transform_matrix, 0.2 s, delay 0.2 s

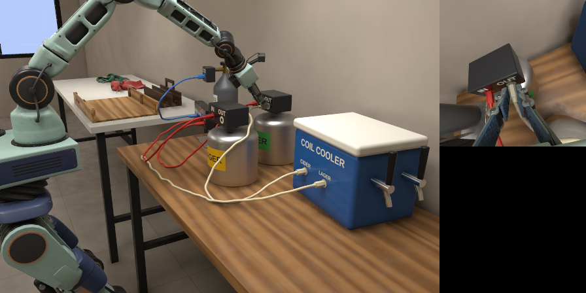R 763 -118 245, 65 4 -76, -21 -95 -23, 17. Base. Camera -205 -1123 542, 58 75 -32, 79 -61 -1
matrix: 0.730 -0.214 0.649 0.763 -0.315 -0.948 0.041 -0.118 0.606 -0.234 -0.760 0.245; gripper: 0.017
base: 0.000 0.000 0.000

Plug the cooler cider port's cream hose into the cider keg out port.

matrix: 0.721 -0.215 0.659 0.776 -0.316 -0.948 0.035 -0.121 0.617 -0.233 -0.751 0.245; gripper: 0.000
